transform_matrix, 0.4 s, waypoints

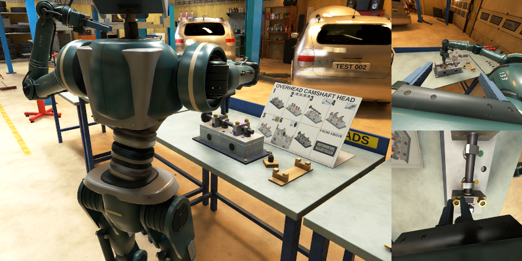R 608 -68 152, 0 0 -100, -98 21 0, 16. L 239 270 531, 55 -77 -31, -81 -58 0, 110. Base. Camera -661 -530 554, 84 41 -35, 43 -90 -1
right matrix: -0.209 -0.978 0.000 0.608 -0.978 0.209 -0.005 -0.068 0.005 -0.001 -1.000 0.152; gripper: 0.016
left matrix: 0.181 -0.815 0.551 0.239 -0.255 -0.580 -0.774 0.270 0.950 0.000 -0.313 0.531; gripper: 0.110
base: 0.000 0.000 0.000

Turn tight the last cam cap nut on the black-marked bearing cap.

right matrix: -0.199 -0.980 0.000 0.607 -0.980 0.199 -0.005 -0.067 0.005 -0.001 -1.000 0.153; gripper: 0.026
left matrix: 0.181 -0.815 0.551 0.238 -0.255 -0.580 -0.774 0.270 0.950 0.000 -0.312 0.531
base: 0.000 0.000 -0.001
